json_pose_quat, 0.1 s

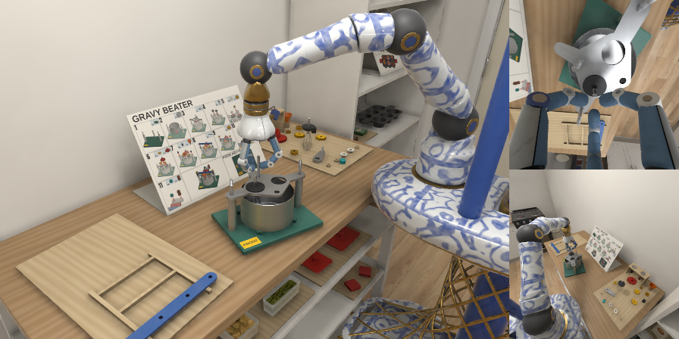R 381 444 1061, 1 1 -100, -94 35 0, 19, tips 0 -18 132, 14 8 132, -15 9 132. Base. Camera -200 1094 1526, 59 -65 -47, -74 -67 0
{"arm": {"position": [0.381, 0.444, 1.061], "rotation": [0.004, -0.569, 0.822, 0.001], "gripper": 0.019, "thumb": [0.000, -0.018, 0.132], "index": [0.014, 0.008, 0.132], "middle": [-0.015, 0.009, 0.132]}, "base": [0.000, 0.000, 0.000]}

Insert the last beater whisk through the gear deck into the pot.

{"arm": {"position": [0.398, 0.423, 1.086], "rotation": [0.004, -0.542, 0.840, 0.001], "gripper": 0.023, "thumb": [0.000, -0.020, 0.132], "index": [0.017, 0.010, 0.132], "middle": [-0.016, 0.009, 0.132]}}
